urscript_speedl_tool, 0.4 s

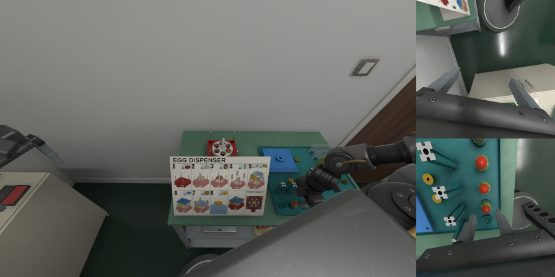R 414 696 272, 0 100 0, 13 0 -99, 42. L -403 316 166, 0 100 0, -39 0 -92, 110. Base. Camera 777, 0 73 69, 100 0 0

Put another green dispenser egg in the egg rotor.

speedl(in_tool([0.000, 0.000, 0.036, 0.00, 0.00, 0.00]), a=5) # right
rq_move(158) # right
speedl(in_tool([0.000, 0.000, 0.000, 0.00, 0.00, 0.00]), a=5) # left
rq_move(0) # left
set_base([0.000, 0.000, 0.000])
